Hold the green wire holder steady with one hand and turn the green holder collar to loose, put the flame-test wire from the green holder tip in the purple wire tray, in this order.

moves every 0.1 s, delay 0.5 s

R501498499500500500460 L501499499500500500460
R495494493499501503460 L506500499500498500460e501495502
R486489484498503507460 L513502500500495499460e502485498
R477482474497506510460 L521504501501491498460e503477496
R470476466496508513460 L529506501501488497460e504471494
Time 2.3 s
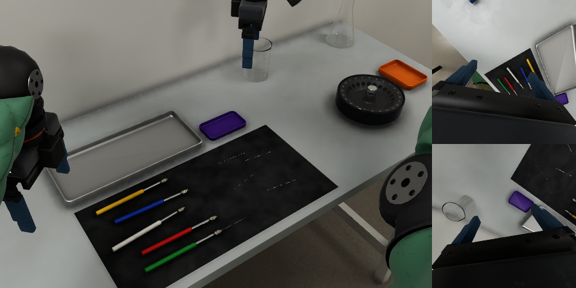C542 R521638475500600500482500402110e647572469 L437639369500600500518500598110e432625250

R466474463496508516473 L533509501501487496465e506469496
R464473462495508517500 L535509502501486495500e504480499
R465473463494508517500 L534509503502486495500e501497503
R463472462494509517500 L534510503502486496500
R464473463495508516500e482494505 L534512502501486496500
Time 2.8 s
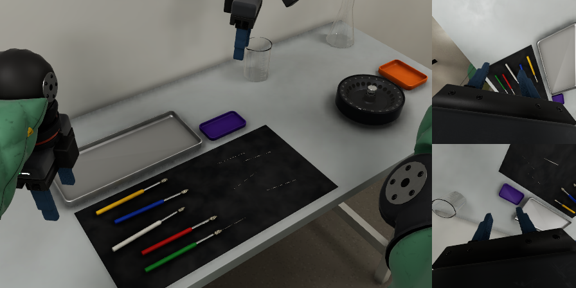C542 R513633467490599497476494403041e646573470 L443641370502600500509499600052e433619248

R464471462495508517500e481487501 L535512502501485496500
R465471463495508517500 L534514503501486496500
R465471462495509518500 L535516503501486496500
R465471463495509517500 L534519503501486495500
R465471463494508517500e479464481 L532522502501487496500
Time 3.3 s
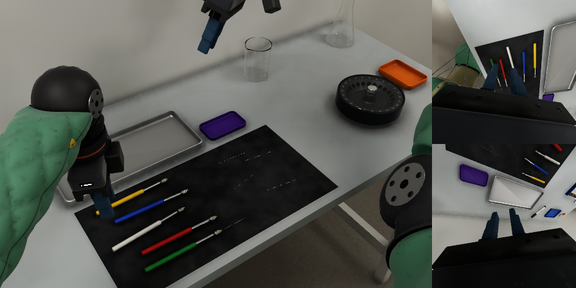C542 R494619448460591492465477409024e641573473 L461647372509600504483498599027e435611246

R466472465495508516500e479460475 L529524502501488496500
R471475469496507515500e479471482 L523521501501491497500
R477479474496505512500e478486495 L517517501501493498500
R484485482497503509500e480495504 L512512501501495499500
R491490489498502506500e484499506 L508507501500497499500
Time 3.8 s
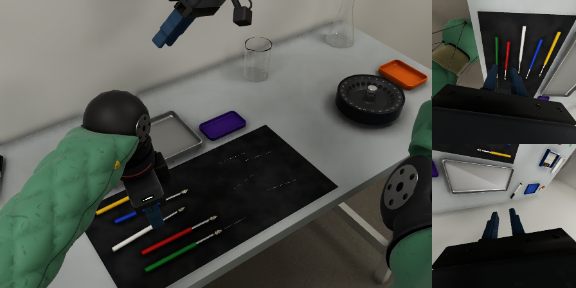C542 R475605429435575494461459418024e634562469 L478656374515599508458499591027e434613249

R497495494e490501504 L504502500
R500497497e493501503
Re493500502
hold
L501499499
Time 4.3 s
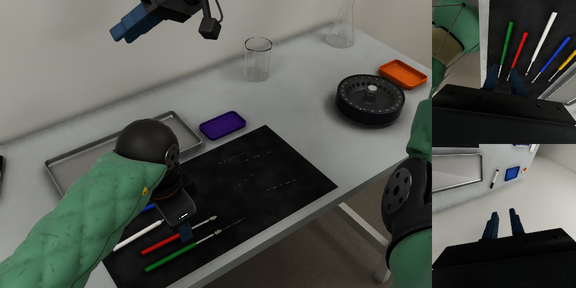C542 R462595416420560496463446425024e625549461 L488666375517598511445500584027e433618251

hold
R502497499 L502498499
hold
L501498498
R501498498
hold
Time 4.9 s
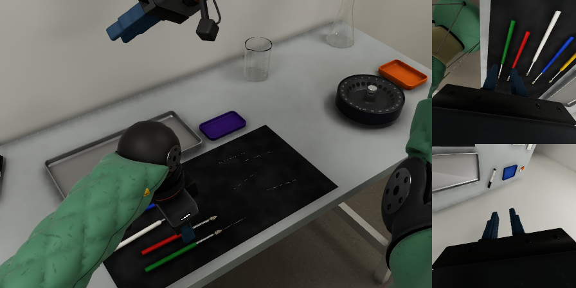C542 R462595415419559496463445425024e624549461 L488667375517598511445500584027e433619252

R501498498497503500500 L501501499
R501499499484512500500e492505508 L501508498
R501498498471521499500e493504507 L501515496
R501499499465526499500e493503505 L501520497
R501498499468524499500e493503505 L501520497
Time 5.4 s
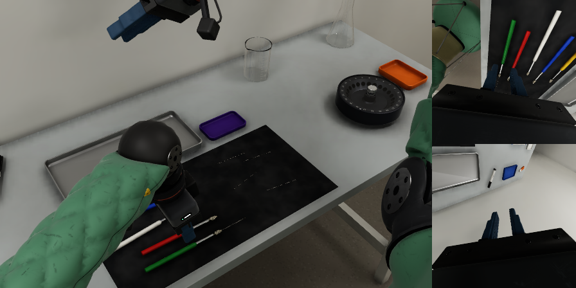C542 R462594415419559496463445425024e624549462 L488667374517598511445500584027e433618251

R501499498480514499500 L501517497
R501498499493505500500 L501512498
R501498499499501500500 L501505499
hold
hold
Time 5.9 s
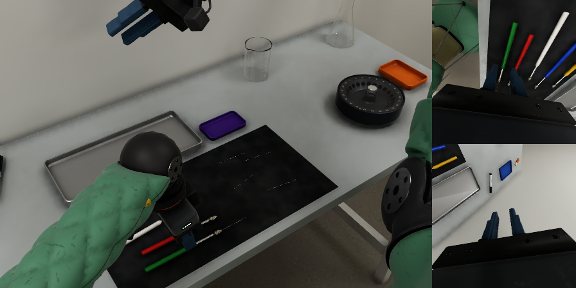C542 R462594415419559497447425460024e624550462 L489673374518598511445500584027e433622251

hold
hold
hold
L501501500501499500500
L501502500
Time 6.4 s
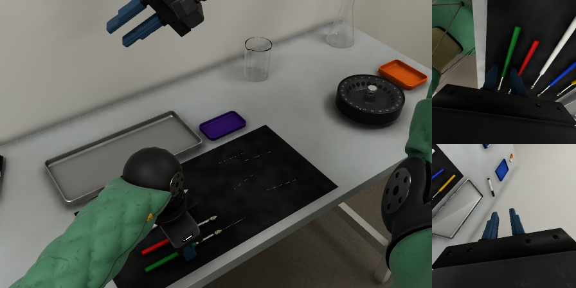C542 R462594415419559497443420481024e624550463 L489678374517598511445500584027e432625251

L501503500
L501502499
L501502499
L501502499
L501499499
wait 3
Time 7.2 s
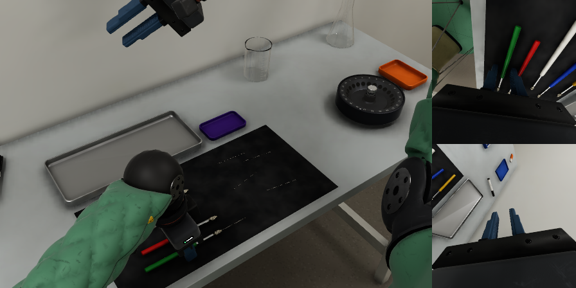C542 R462594415419559497443420481024e624550463 L489680374518598512444500583027e432626251

hold
hold
L500499499500500501473
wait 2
L501499499
L500492499
L498479500501501499500
L491467502503502498500
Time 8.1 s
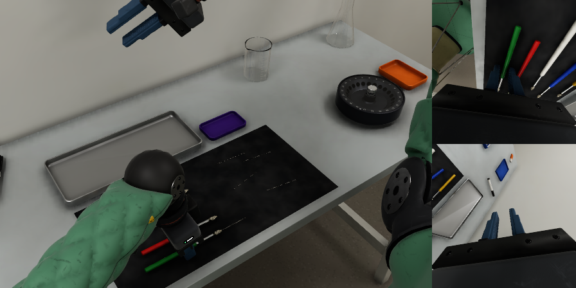C542 R462594415419559497443420481024e624550463 L489680374517598512444500583009e432626251

L479460505507504496500
L467459508511505493500
L461462510512506492500
L458464510513506492500
L459464511513506492500e499517492
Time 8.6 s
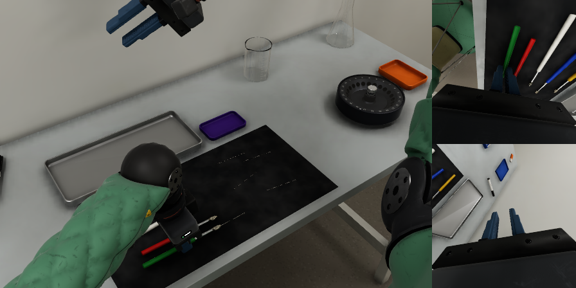C542 R462594415419559497443420481024e624550463 L488674374518598513445499584007e432624251

L460464511513507492500
L460463511513507492500
L459463510513506492500
L458464510513506492500
R500498493 L458463510513507492500
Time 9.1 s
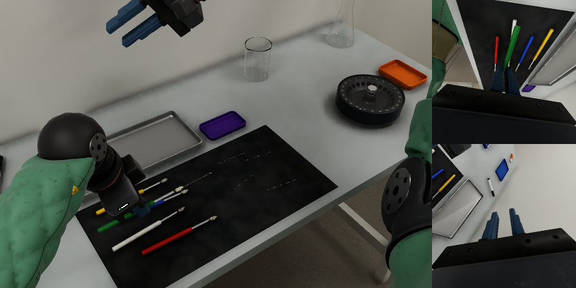C542 R462594415419559497442420481024e624550463 L469654379532590529453489587007e432629242

R497498483e485489495 L460464510513507492500
R494497470e475489498 L461464509513506492500
R492497459e466489500 L464467507512505493500
R488499455e458488500 L470472506510504494500
R482504457499499501500e449491504 L479479505507503496500
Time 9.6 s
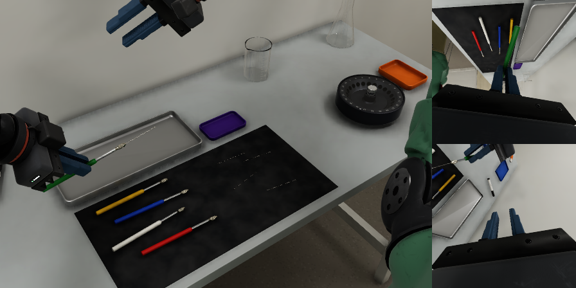C542 R462594415419559497443420481024e624551463 L446636385549576543461474589007e431637243

R475511466e440501513 L487485503505502497500
R469519483e442503510 L495493501502501499500
R467523494e448504507
R470520497e451510510
R477516497e459510509
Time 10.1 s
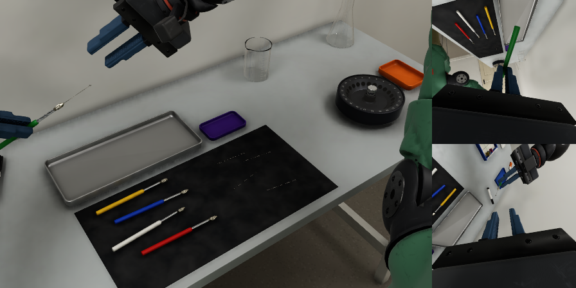C542 R457594397419559497442420481024e613545461 L427619389563559552466461586007e431641253

R483512498e468509507
R490506498e476509507
R496502499e484508506
hold
hold
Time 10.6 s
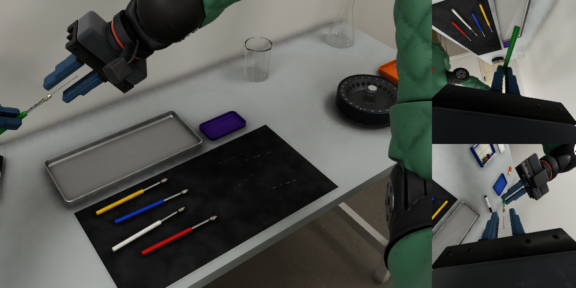C542 R441605391419559496443420481024e588545465 L425617390564556552466459585007e431641256

L501498499
hold
hold
hold
R502498498501500500476
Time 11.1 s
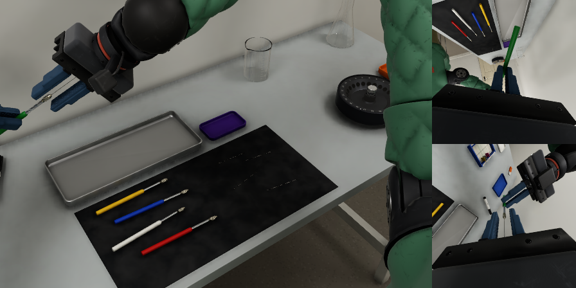C542 R437608391419559496443420481024e580549468 L425617390564556552466459585007e431641256

hold
R501498498500500500500
hold
R501498499502499500500
R501498499517488501500
R501498499533476501500
R501498498542470502500
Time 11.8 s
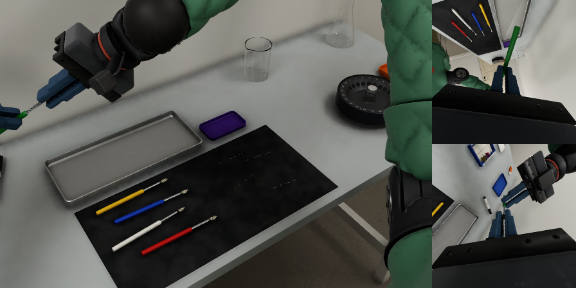C542 R437608390419559496443420481006e580548467 L425617390564556552467459585007e431641256

R501498498545468502500
R501498499545468502500
R501498499545467502500
R501499499546467502500
R501498499545468502500
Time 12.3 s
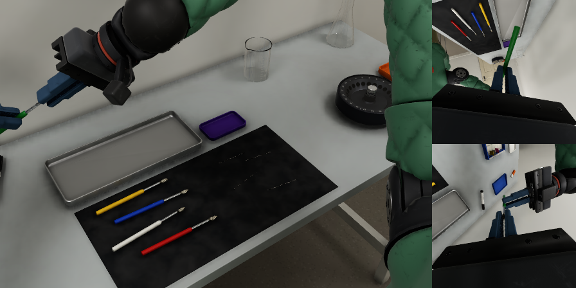C542 R437608391419559496453431445006e581546465 L425617390564556552466459585007e431641256

R501498498545468502500
R501498498544468502500e495490488
R501498498543469502500e491503502
R501498499542470502500
R501499500540471502500e493497496
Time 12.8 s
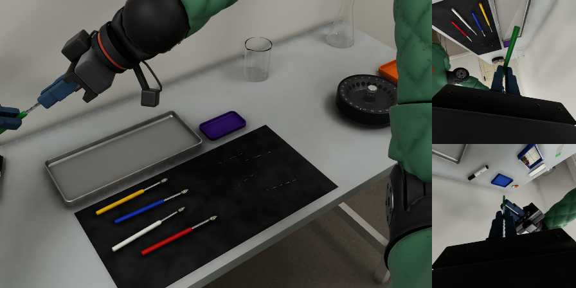C542 R437608391419559496505501400006e584540459 L425617390564556552467459585007e432641256

R501498498541470502500e490503504
R501498497542469502500e489506507
R501499498543469502500
R501498498544468502500e493496495
R501498497543469502500e490505506
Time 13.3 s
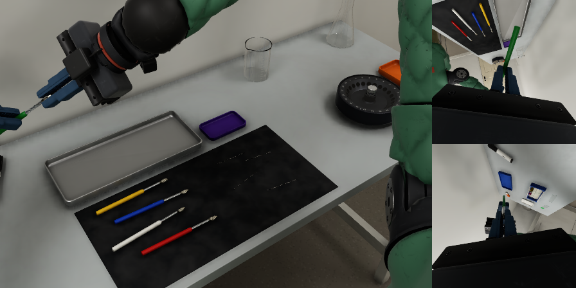C542 R437608391419559496551567446006e585537455 L425617390564556552467459585007e432641256

R501499499535474501514
R501499500519486501510
R501498498506496500500
R501498498501499500500
R501498498
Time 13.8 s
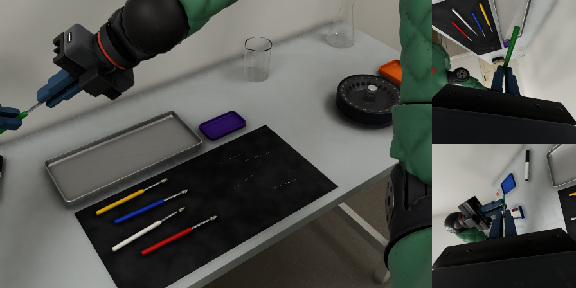C542 R437608390419559496553576538006e585535454 L425617390564556552467459585007e431641256

hold
R501499499493505500500
R501499499476517499500
R501498499462528498500
R501498499456532498500e486516517
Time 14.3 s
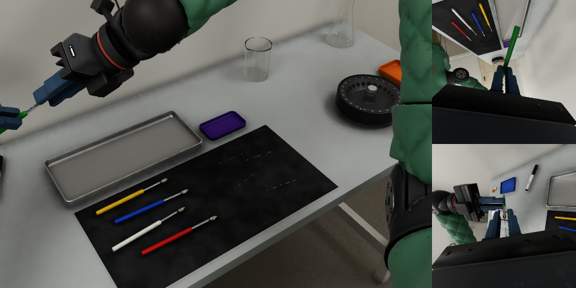C542 R437608390419559496543563565016e585536454 L425617390564556552466459585007e431641256

R501498498455533498500
R501499498456532498500
R501498498455533498500
R501498498455533498500
R501498499454533498500
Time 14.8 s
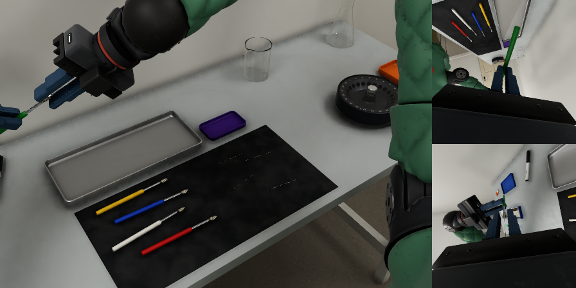C542 R437607391419559496557580521016e584539458 L425617390564556552466459585007e432641256

R501499499455533498500e487516514
R501499499455533498500
R501498499456532499500
R501498498455533499500
R501499498456532498500
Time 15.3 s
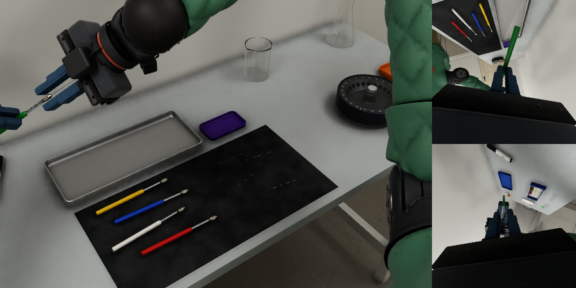C542 R437607390419559496544555429016e581545465 L425617390564556552466459585007e432641256

R501498498455532498500
R501498499455532498500
R501498499456532499500e488514510
R501498499455533499500
R501499499462528498500
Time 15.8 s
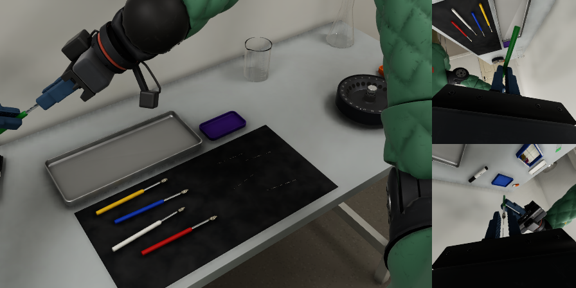C542 R437608391419559497489479403016e578552471 L425617390564556552466459585007e431641256

R501499498478516499500
hold
hold
R501498499500499500484
hold
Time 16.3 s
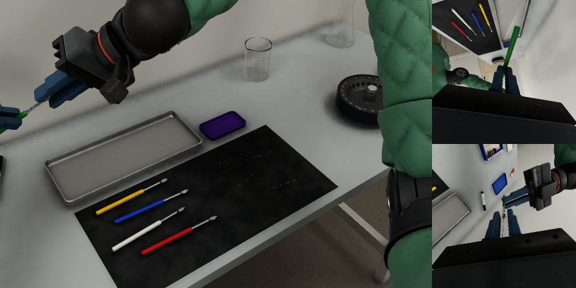C542 R437608391419559496445423468016e575558475 L425617390564556552466459585007e431641256

hold
hold
R501498498507496501500
R501498498522485501500
R501498498535475501500
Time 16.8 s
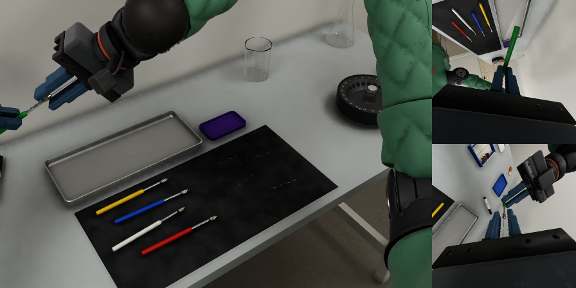C542 R437608391419559496443420481012e575560476 L425617390564556552466459585007e431641256

R501498499540471502500e498494495
R501498499541470502500
R501499499541470502500
R501499498542470501500
R501498498542470501500
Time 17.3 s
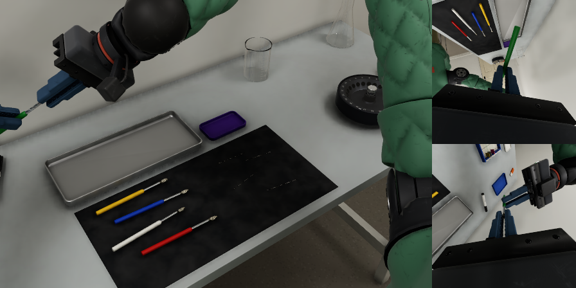C542 R437608391419559496448426457006e575558475 L425617390564556552467459585007e431641256

R501498498541471502500
R501498499541470502500e497492493
R501499499541471502500
R501499499541470502500
R501498498541470502500
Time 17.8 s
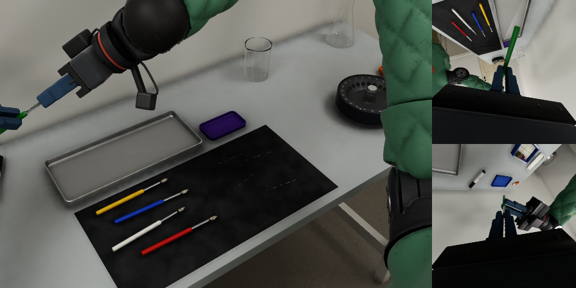C542 R437608391419559496492482402006e578553471 L425617390564556552467459585007e431641256

R501498498541470502500e495494493
R501498498541471502500e490507505
R501499499541471502500e490507505
R500499500535474501515
R501498498520485501514
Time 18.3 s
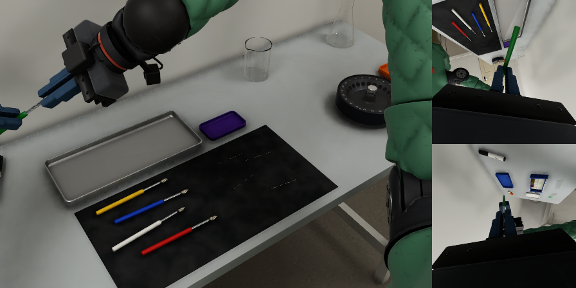C542 R437608391419559496542553426006e580548467 L425617390564556552467459585007e431641256

hold
R501498498501500500500
hold
hold
hold
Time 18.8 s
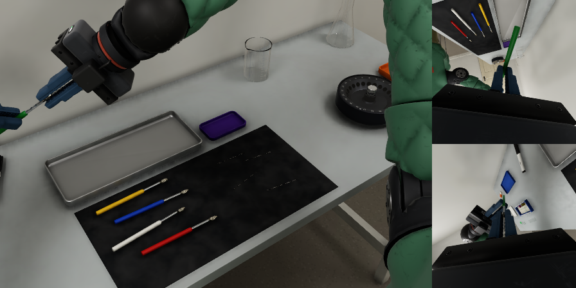C542 R437608391419559496559581500006e581547466 L425617391564556552466459585007e431641256

hold
hold
hold
hold
R501498498
hold
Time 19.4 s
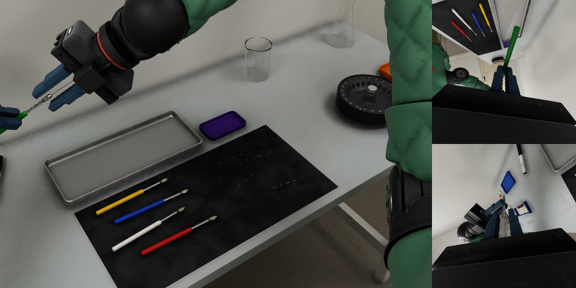C542 R437608391419559496559581503020e581546465 L425617390564556552466459585007e431641256

hold
R504499499498497503506 L501499499499501502500
R506499499496493505500 L500499499497501505500
R508500500494490508500 L500499500495502508500
R510500499493488510500 L501499499493502510500
R510502499492487510500 L501499498492502511500
R510502499492486511500 L501498498493502511500
R510502498493486511500 L501499498493502510500
R510503499494486511500 L500499498493501510500
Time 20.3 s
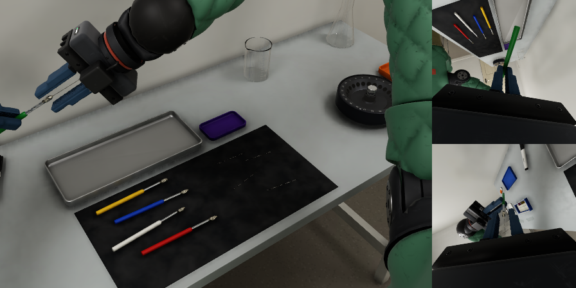C542 R438608390417555489555584503026e583550469 L425617390562560550469460586007e432639257

R509503499495486510500e505541520 L501498498492501510500
R509504499495485510500e506530514 L501498498492501510500
R509505499495485510500e508508504 L501498499492501511500
R510505499495485511500e508481491 L501499498492500511500
R509505499496485511500e504465484 L501498497492500511500
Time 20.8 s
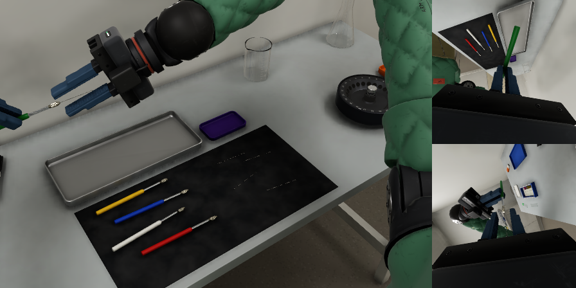C542 R443609391414535462537593502026e589575487 L425617390551577538479468592007e432628259

R509505499497486510500e497468485 L500498497493500510500
R509507500498485510500e490481491 L501499499493499510500
R508509501498485511500e485495498 L501499500492499510500
R508510501498485511500 L501499500491499510500e507480514
R508508501499485510500 L501498500492499510500e509473510
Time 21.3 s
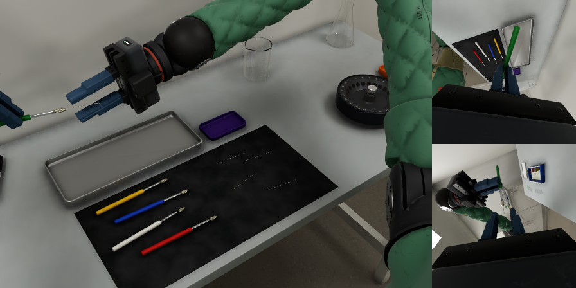C542 R447613391423515438518598501026e595586492 L425618390535590525485478597007e434616262

R508509500500485510500 L501498498493498510500e511467507
R507509499500485511500 L501497496493498510500
R506508499500488509500 L500498497494498508500
R504506500500491507500 L500499499495499506500
R503503500501495504500
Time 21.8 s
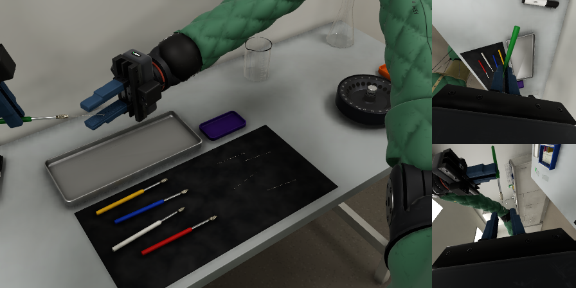C542 R451618392441499419499600499026e593579489 L424618391519598512487491599007e437606266

hold
hold
hold
hold
hold
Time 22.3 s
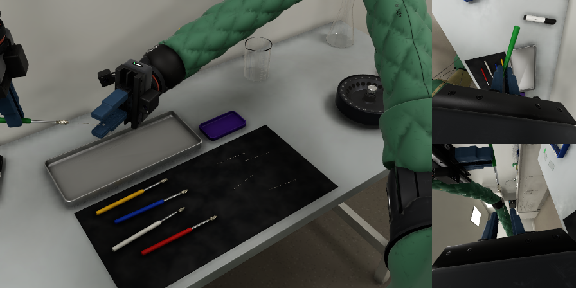C542 R454622393461491409483599497026e585582490 L424618390504600501485500599007e441593268

hold
R501498499
R501498499
hold
hold
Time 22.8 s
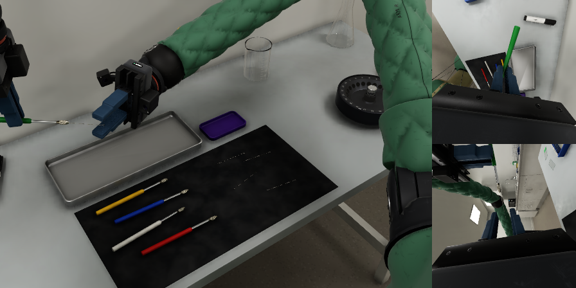C542 R454622393461491408483599498026e584582490 L424618390504600501485499599007e441593268

L501498499505500501500
L501498499510501502500
L501498498515503502500
L501498498517503503500
L501499499519503503500
L501499499519504503500
L501498499519504502500
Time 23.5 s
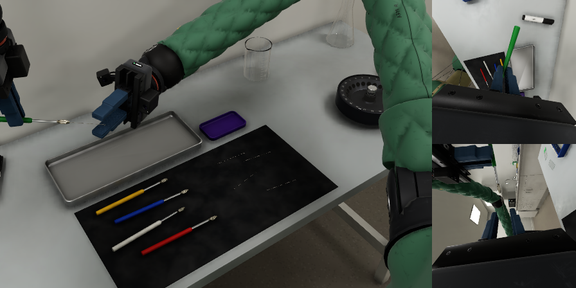C542 R454622393461491408483599498026e584582490 L424618391503600506485495599007e441593267

L501498499519503502500e492529476
L500499499519503503500
L501498499519504503500
L501499499519504502500
L501498499519503502500
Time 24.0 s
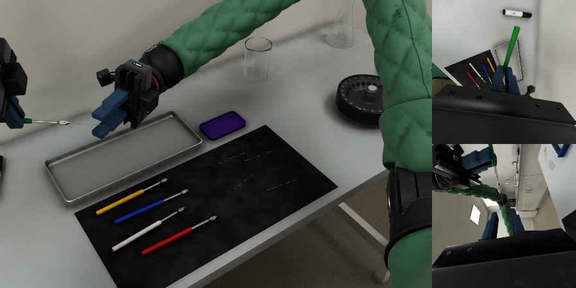C542 R454622393461491408483599498026e584582490 L424618390499593536493464593007e437603252

L501499500519503503500
L501499499519503503500
L501499499519504503500e499538484
L501498499518503502500
L501498499515502502500
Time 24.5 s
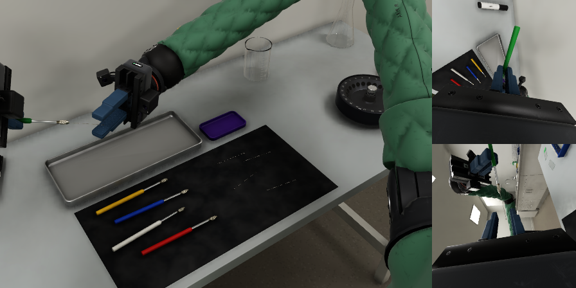C542 R454622393461491408483599498026e584582490 L424618390499576565500435576007e434617237

L501498499510502502500
L501498499506501501500
hold
hold
hold
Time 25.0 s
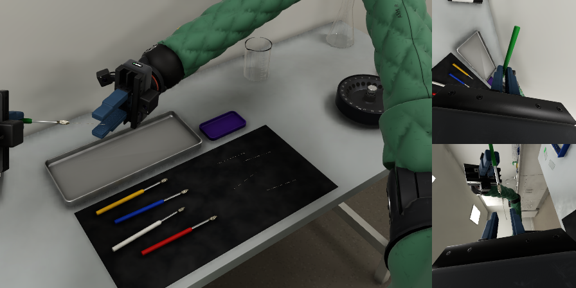C542 R454622393461491408483599498026e584582490 L424618391499550586507414550007e433635227

hold
R500498499500500500488
R499498499500500500480
hold
R500498498
hold
R501498499
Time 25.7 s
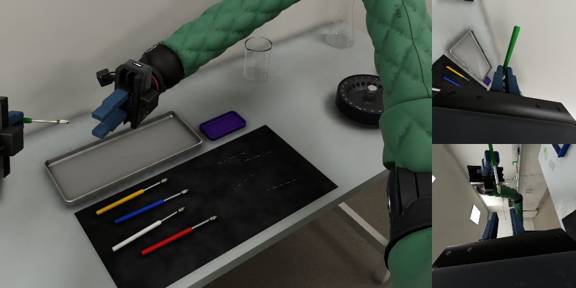C542 R454622393461491408483599498026e584582490 L424617391500544590509410544007e433641225

hold
hold
hold
hold
R502499499
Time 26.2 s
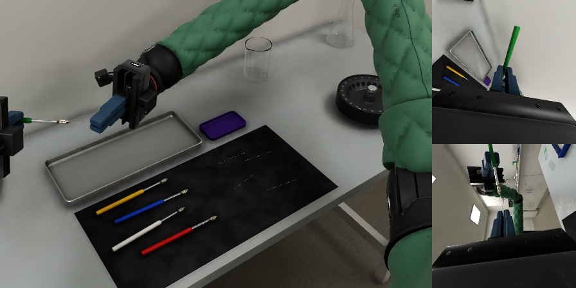C542 R453622393461491408483599498002e584582490 L424617391500544590509410544007e433641225

R503499499
R505499499
R506499499
R507499500
R507499500
